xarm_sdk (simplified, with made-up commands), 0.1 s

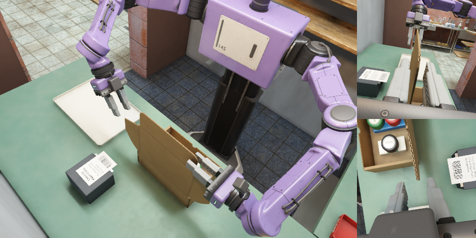R 587 -151 244, 4 50 -86, 100 -8 0, 31. L 611 158 296, -8 -100 0, -100 8 0, 23. Base. Camera 943 289 886, -54 -33 -77, -62 78 10
right.set_servo_cartesian([586.5, -150.8, 243.7, -179.9, -30.1, 85.7])
right.set_gripper_position(284)
left.set_servo_cartesian([611.1, 158.3, 295.7, -67.1, -89.9, 152.4])
left.set_gripper_position(208)
base.move(0.0, 0.0, 0.0)

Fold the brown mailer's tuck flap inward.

right.set_servo_cartesian([586.6, -150.8, 243.6, -179.9, -30.1, 85.7])
left.set_servo_cartesian([611.0, 158.3, 295.5, -67.4, -89.9, 152.8])
left.set_gripper_position(190)
base.move(-0.1, 0.0, 0.0)
